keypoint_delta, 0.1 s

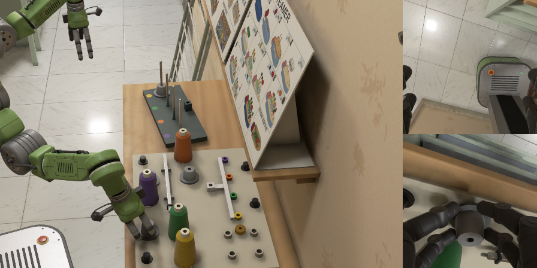R -141 1108 1023, 28 95 14, -45 0 89, 18, tips 18 -19 146, 18 16 146, -18 23 147, -18 -23 147. L -423 1016 1822, 0 100 0, 38 0 -92, 126, tips 18 74 147, 18 -74 147, -18 -74 147, -18 74 147. Base. Camera 1144, 1 61 79, 100 -1 0

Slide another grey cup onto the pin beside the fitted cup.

R500501500503500494496500507t500498501i500505501m500496500r500506499 L500500500 B500500500
